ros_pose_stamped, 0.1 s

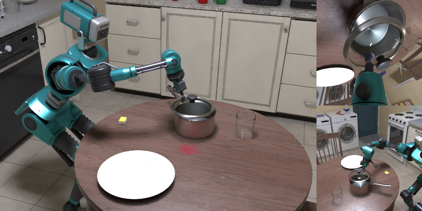R 630 -169 142, 34 -2 -94, 74 62 25, 0. Camera 984 -1515 858, -29 83 -47, 95 33 0
pose: {position: {x: 0.6305, y: -0.1685, z: 0.1425}, orientation: {x: 0.431, y: 0.886, z: 0.066, w: 0.160}}
gripper: {position: 0.0000}

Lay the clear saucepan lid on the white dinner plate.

pose: {position: {x: 0.6168, y: -0.2174, z: 0.1524}, orientation: {x: 0.431, y: 0.885, z: 0.067, w: 0.161}}
